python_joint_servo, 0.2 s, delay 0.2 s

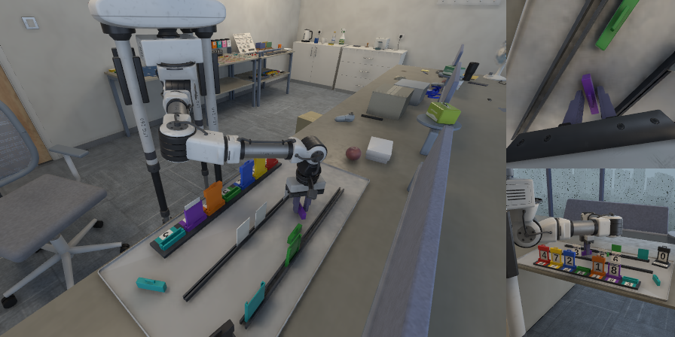R joints 20 87 -96 93 87 -85 -91, 725 241 24, -1 0 -100, -27 -96 1, 26. Torso joints 577. Base. Camera 1147 -172 567, -73 39 -56, 46 89 2
arm.servo_j([0.351, 1.520, -1.674, 1.625, 1.518, -1.477, -1.584])
arm.gripper.move(0.026)
torso.move(0.577)
base.move(0.000, 0.000, 0.000)

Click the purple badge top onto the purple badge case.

arm.servo_j([0.352, 1.523, -1.668, 1.628, 1.521, -1.483, -1.583])
arm.gripper.move(0.000)
